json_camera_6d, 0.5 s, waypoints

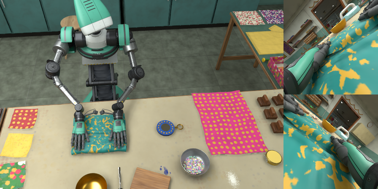R -367 307 1647, 4 94 34, 9 34 -94, 29, tips 56 104 74, 26 143 98, 4 153 102, -17 145 98, -40 123 85. L -155 297 1661, 3 94 35, -9 -34 93, 29, tips 55 -104 74, 27 -144 97, 4 -153 101, -18 -145 97, -39 -120 88. Base. Camera 2270, 1 -66 -75
{"right": {"position": [-0.367, 0.307, 1.647], "rotation": [0.995, -0.064, 0.072, 0.090, 0.341, -0.936], "gripper": 0.029, "thumb": [0.056, 0.104, 0.074], "index": [0.026, 0.143, 0.098], "middle": [0.004, 0.153, 0.102], "ring": [-0.017, 0.145, 0.098], "little": [-0.040, 0.123, 0.085]}, "left": {"position": [-0.155, 0.297, 1.661], "rotation": [-0.995, 0.060, -0.076, -0.092, -0.343, 0.935], "gripper": 0.029, "thumb": [0.055, -0.104, 0.074], "index": [0.027, -0.144, 0.097], "middle": [0.004, -0.153, 0.101], "ring": [-0.018, -0.145, 0.097], "little": [-0.039, -0.120, 0.088]}, "base": [0.000, 0.000, 0.000]}

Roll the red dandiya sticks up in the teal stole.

{"right": {"position": [-0.369, 0.299, 1.657], "rotation": [0.995, -0.063, 0.073, 0.091, 0.348, -0.933], "gripper": 0.030, "thumb": [0.056, 0.104, 0.074], "index": [0.027, 0.143, 0.097], "middle": [0.004, 0.153, 0.102], "ring": [-0.018, 0.145, 0.098], "little": [-0.040, 0.123, 0.085]}, "left": {"position": [-0.156, 0.290, 1.672], "rotation": [-0.995, 0.064, -0.072, -0.090, -0.349, 0.933], "gripper": 0.030, "thumb": [0.056, -0.103, 0.076], "index": [0.027, -0.147, 0.092], "middle": [0.004, -0.153, 0.102], "ring": [-0.018, -0.144, 0.098], "little": [-0.039, -0.123, 0.085]}, "base": [0.000, 0.000, 0.000]}
